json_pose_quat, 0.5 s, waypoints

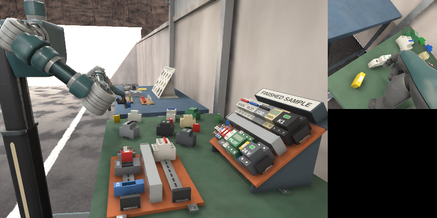R 331 181 96, 1 0 -100, 88 48 0, 55, tips 15 -1 124, 15 94 125, 6 44 74, -10 41 65, -21 39 60. Base. Camera 516 -928 390, 7 96 -27, 100 -7 0
{"arm": {"position": [0.331, 0.181, 0.096], "rotation": [0.003, 0.511, 0.859, 0.000], "gripper": 0.055, "thumb": [0.015, -0.001, 0.124], "index": [0.015, 0.094, 0.125], "middle": [0.006, 0.044, 0.074], "ring": [-0.010, 0.041, 0.065], "little": [-0.021, 0.039, 0.060]}, "base": [0.000, 0.000, 0.000]}

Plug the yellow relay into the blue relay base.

{"arm": {"position": [0.316, 0.210, 0.093], "rotation": [0.003, 0.504, 0.863, -0.002], "index": [0.015, 0.095, 0.125]}}
